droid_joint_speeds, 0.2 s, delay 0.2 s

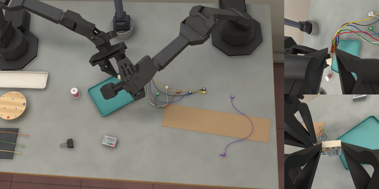R joints 72 14 98 -33 34 -81, 286 9 138, 48 46 -75, 4 -87 -50, 39. L joints 47 42 49 35 110 -14, 301 48 154, -63 -11 -77, 70 34 -62, 16. Camera 1062 192 1541, -44 -7 -90, 2 100 -9

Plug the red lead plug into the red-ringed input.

[0.00, 0.00, 0.00, 0.00, 0.00, 0.00, 0.47, -0.16, -0.46, 0.29, -0.25, -0.28, 0.18, 0.76]
